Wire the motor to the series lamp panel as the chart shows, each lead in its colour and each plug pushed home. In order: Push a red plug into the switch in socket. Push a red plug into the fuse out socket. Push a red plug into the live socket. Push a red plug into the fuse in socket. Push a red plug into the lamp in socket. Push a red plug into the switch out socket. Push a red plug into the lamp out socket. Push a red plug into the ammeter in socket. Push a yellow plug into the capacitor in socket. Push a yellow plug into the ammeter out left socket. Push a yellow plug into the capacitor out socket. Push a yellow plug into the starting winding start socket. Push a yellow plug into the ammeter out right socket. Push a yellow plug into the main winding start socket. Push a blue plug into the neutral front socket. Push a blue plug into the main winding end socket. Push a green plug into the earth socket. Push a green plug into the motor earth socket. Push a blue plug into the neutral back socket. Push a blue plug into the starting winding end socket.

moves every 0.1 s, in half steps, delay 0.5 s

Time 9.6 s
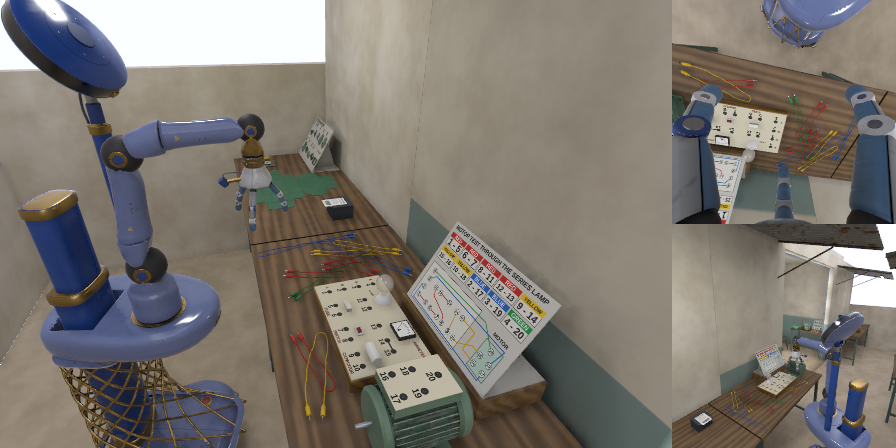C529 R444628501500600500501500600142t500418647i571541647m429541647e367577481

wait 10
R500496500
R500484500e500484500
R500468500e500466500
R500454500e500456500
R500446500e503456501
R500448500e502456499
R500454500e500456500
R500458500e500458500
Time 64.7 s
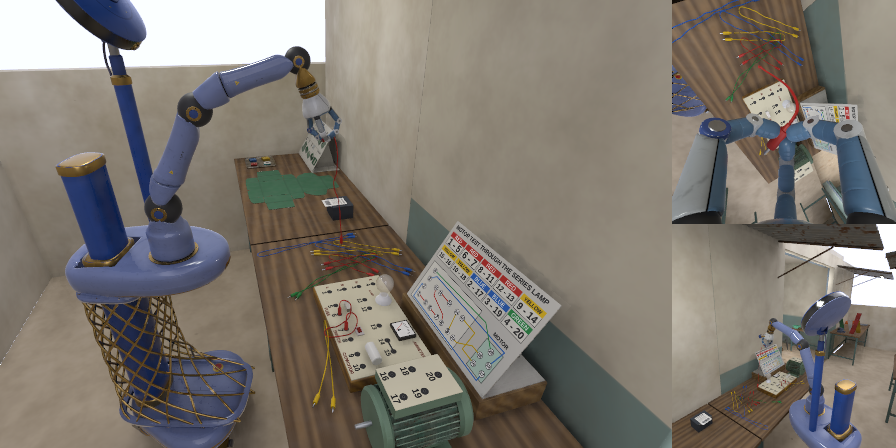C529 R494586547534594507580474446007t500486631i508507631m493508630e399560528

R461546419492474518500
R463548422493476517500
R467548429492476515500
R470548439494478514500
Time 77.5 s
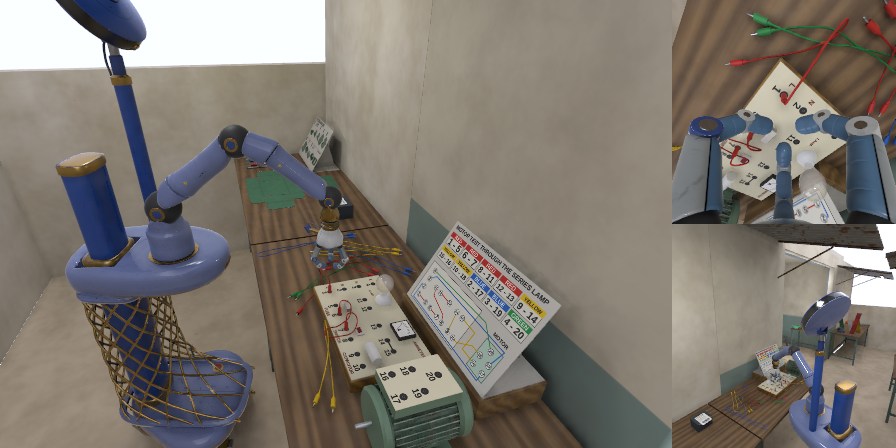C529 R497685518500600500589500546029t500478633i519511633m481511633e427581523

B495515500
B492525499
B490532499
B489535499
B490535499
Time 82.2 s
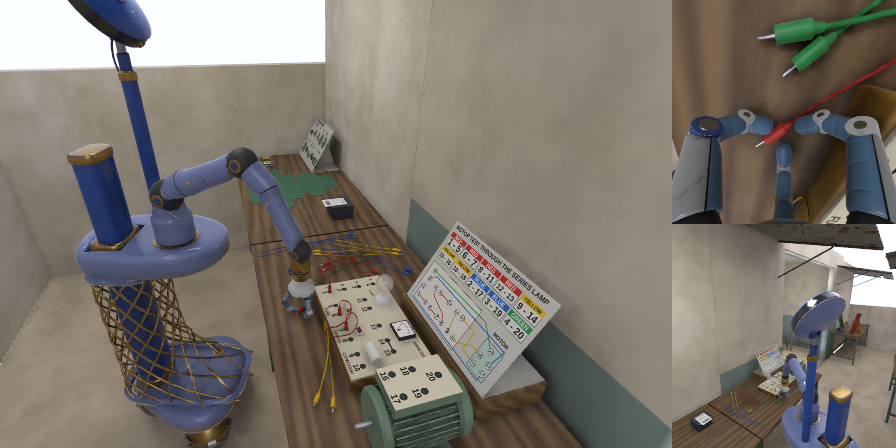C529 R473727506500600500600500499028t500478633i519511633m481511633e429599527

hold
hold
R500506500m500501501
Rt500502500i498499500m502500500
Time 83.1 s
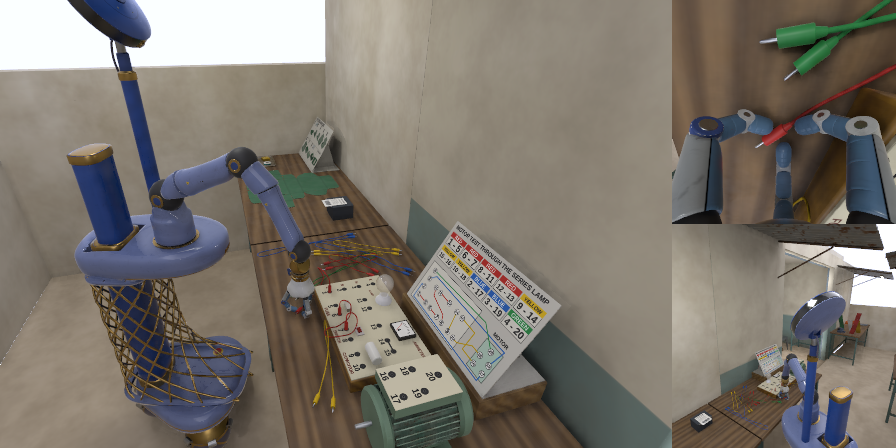C529 R472727506500600500600500498028t500478632i519511632m481510632e429599527

Ri482489485m518488485
Rt500516491i486489487
hold
R500498500t500515490
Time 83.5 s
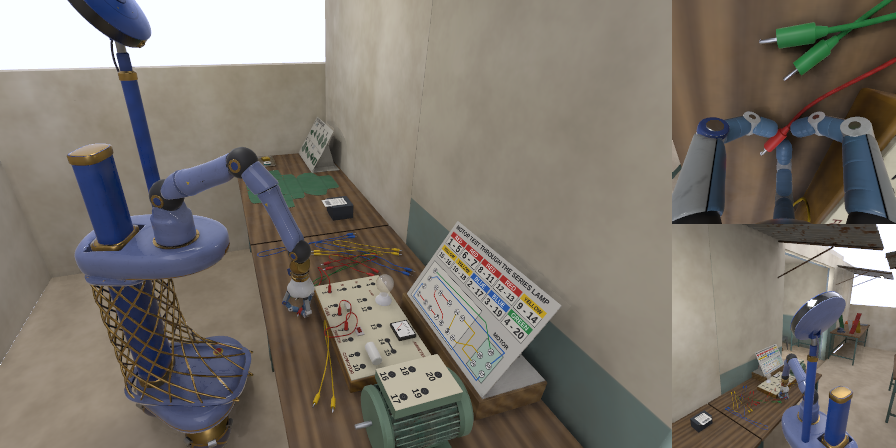C529 R472727506500600500600500498013t500485631i512507630m488507630e430599527

R500496500
R500488500t500514491i487489487m514488486
R500478500t500513492i488490488m513488487
R500456500m513489487
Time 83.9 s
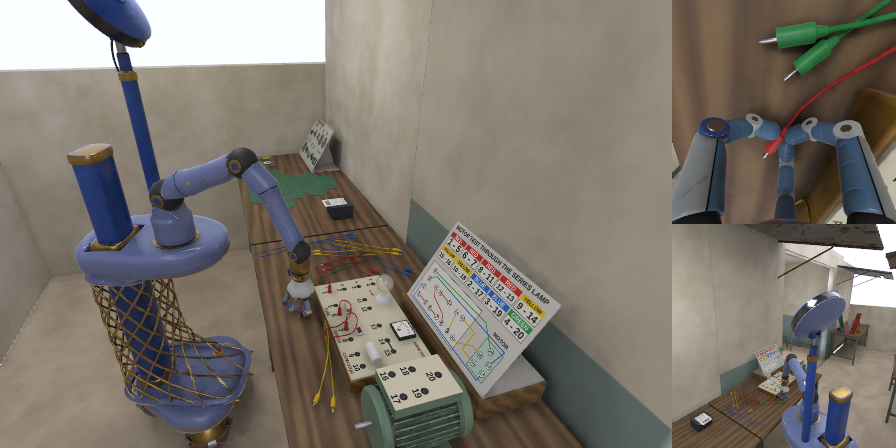C529 R472727506500600500600500499006t500487630i506506628m493508629e430599527

R500440500t500512492i489490489m512489488
R500442500
R500454500i490491489
R500474500
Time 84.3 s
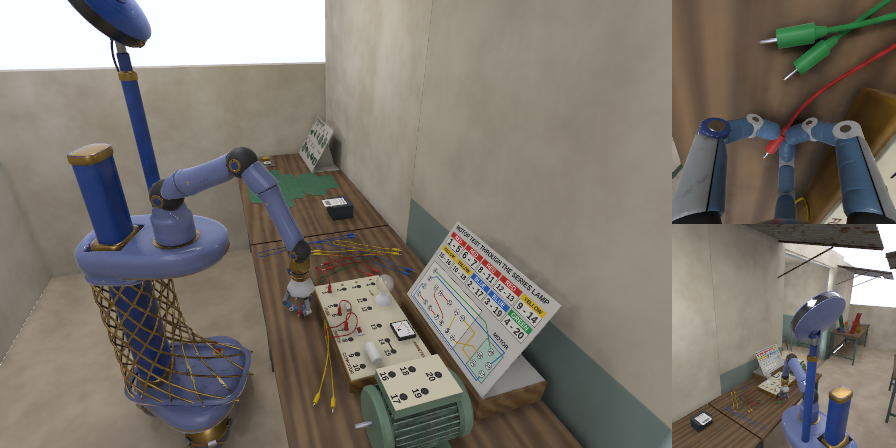C529 R472726506500600500600500499006t500487630i506507629m493508629e429597527

Rm511490489
hold
hold
hold
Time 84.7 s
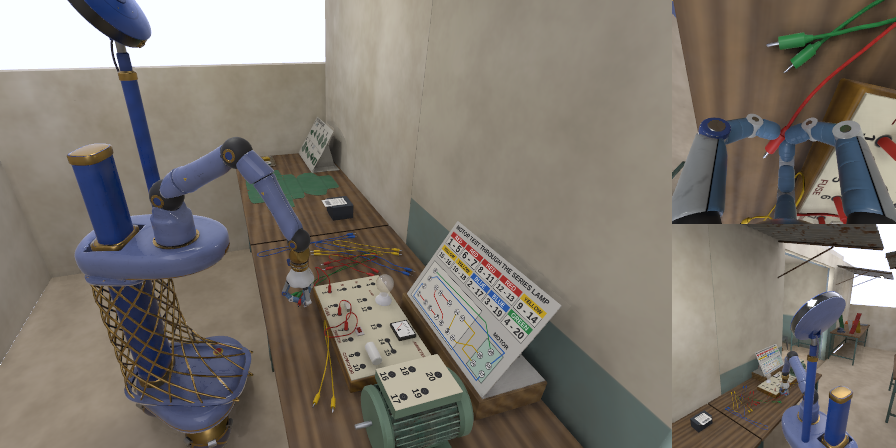C529 R473714506500600500600500498006t500487630i506507629m493508629e424589529

hold
R506490499503502496500
R513474500504506491500
R523452501508512482500
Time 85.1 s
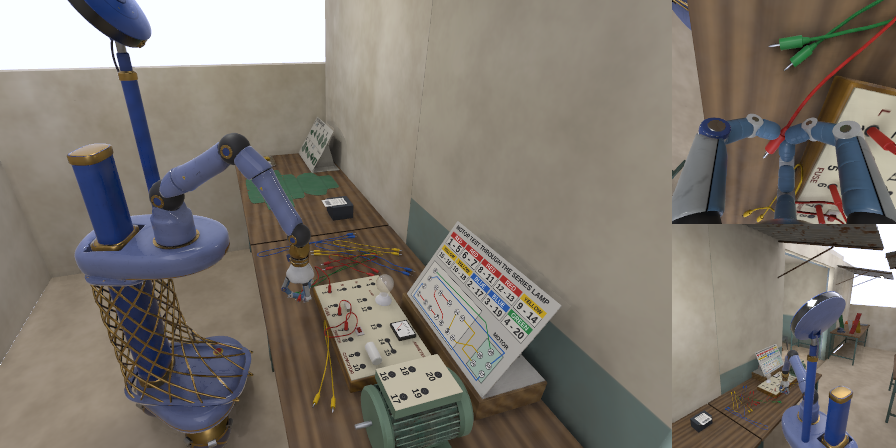C529 R473712506500600500600500499006t500487630i506507629m493508629e424589529

R535436502515518474500
R547424500522522468500
R557418501528526463500
R565428504534528457500
R570444504539528454500
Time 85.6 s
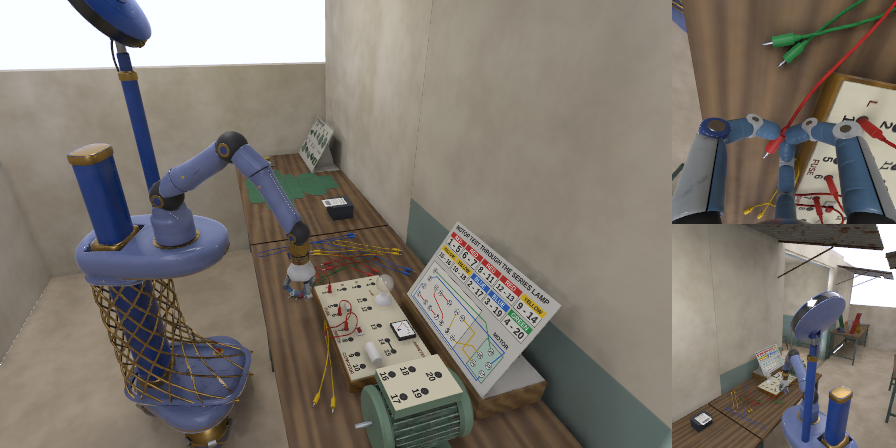C529 R476707507507600503600494494006t500487630i506507629m493508629e421585527

R571474501542528455500e464532399
R566506501541526458500
R559544500538520464500
R549568499533516469500
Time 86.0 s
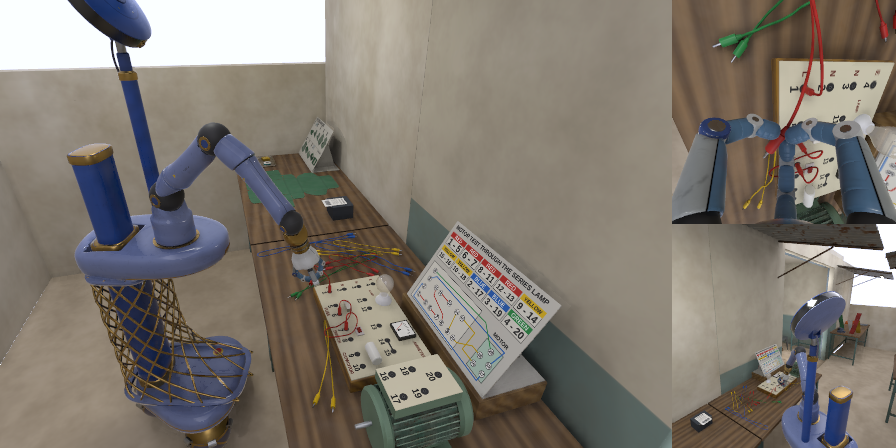C529 R488691508534592518592472473006t500487630i506507629m493508629e411578517

R538572498526512477500
R524564498518508483500
R512546501512506489500
R506526499
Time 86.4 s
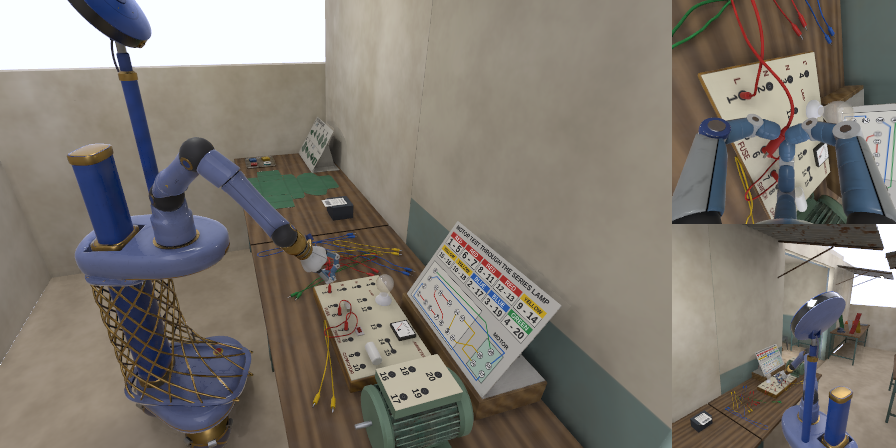C529 R503691509561572532575460448006t500487630i506507629m493508629e405590495

R503512501
R501506502501500497500
hold
hold
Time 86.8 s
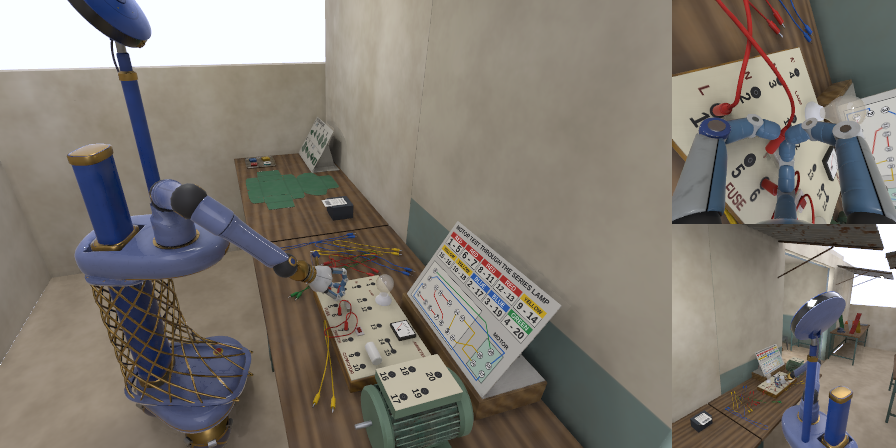C529 R509704509572559537566460437006t500487630i506507629m493508629e402614479

hold
hold
hold
hold
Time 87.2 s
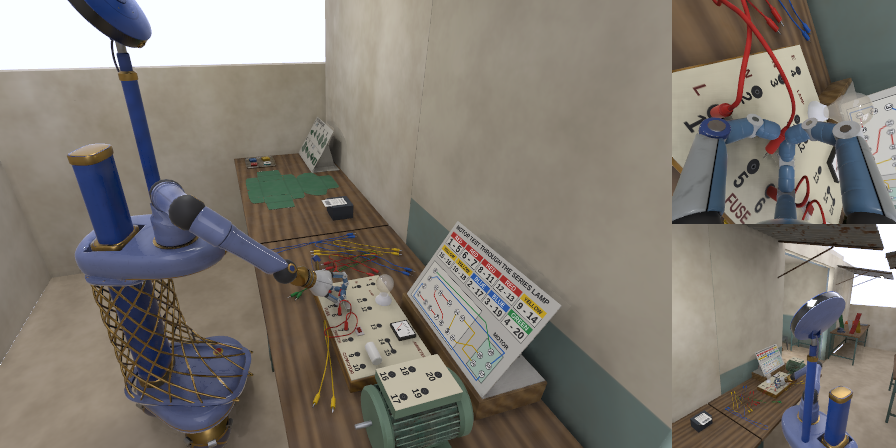C529 R509705509573557538565459436006t500487630i506507629m493508629e401617478

hold
hold
hold
R497502499
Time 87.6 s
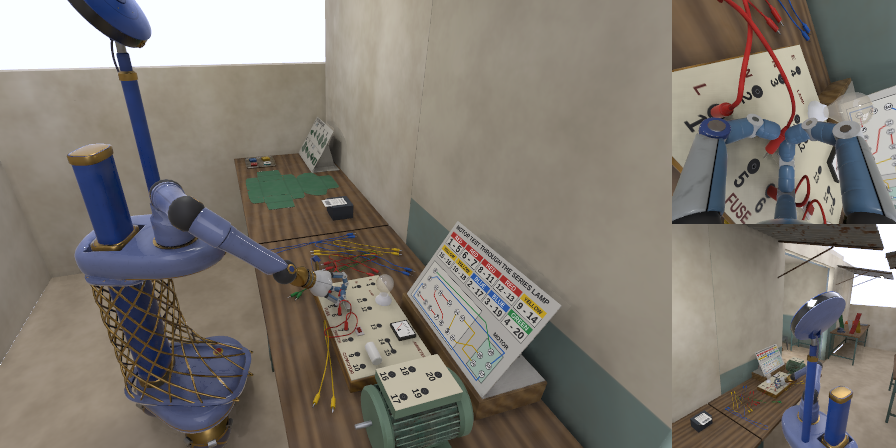C529 R509705509573557538565459436006t500487630i506507629m493508629e401617478

R489510492
R484518486
R490516490
R500510496
R506508499498500501500
R507510496
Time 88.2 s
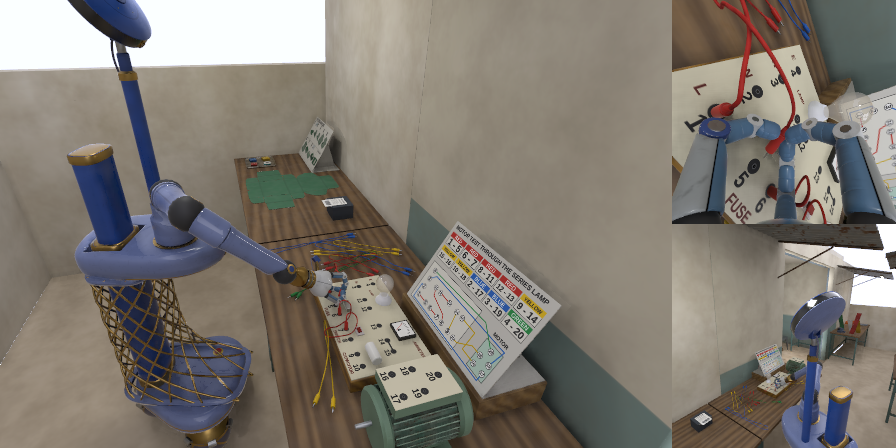C529 R509706509573557538565459436006t500487630i506507629m493508629e401618477

R505508497
R503508496
hold
hold
